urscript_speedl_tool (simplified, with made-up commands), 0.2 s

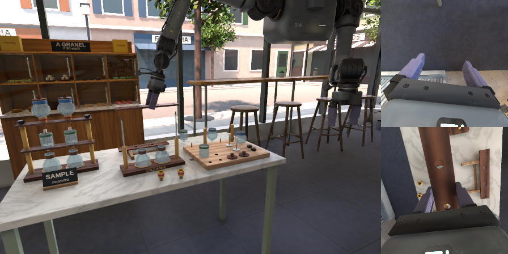R -192 162 1041, -29 95 -13, -43 0 90, 53. L 601 214 865, 0 100 0, 98 0 21, 94. Base. Camera 1181, 0 25 97, 100 2 0

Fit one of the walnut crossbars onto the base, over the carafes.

right: speedl(in_tool([-0.016, -0.086, 0.056, 0.00, 0.00, 0.00]), a=5)
right: rq_move(140)
left: speedl(in_tool([0.000, 0.000, 0.000, 0.00, 0.00, 0.00]), a=5)
left: rq_move(0)
set_base([0.000, 0.000, 0.00])
